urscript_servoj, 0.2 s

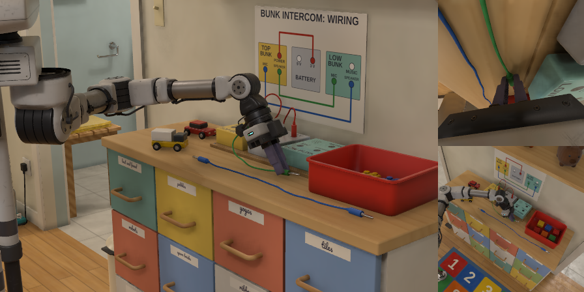R joints -67 87 84 104 85 67 -167, 795 53 20, 33 -37 -87, 74 67 -1, 13. Torso joints 509. Camera 355 -1615 548, 16 95 -26, 98 -17 -2
servoj([-1.1749, 1.5238, 1.4715, 1.8083, 1.4764, 1.1700, -2.9193])
rq_move(226)
set_torso([0.509])

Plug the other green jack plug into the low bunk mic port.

servoj([-1.1307, 1.6061, 1.4017, 1.7371, 1.3731, 1.2789, -2.8503])
rq_move(255)
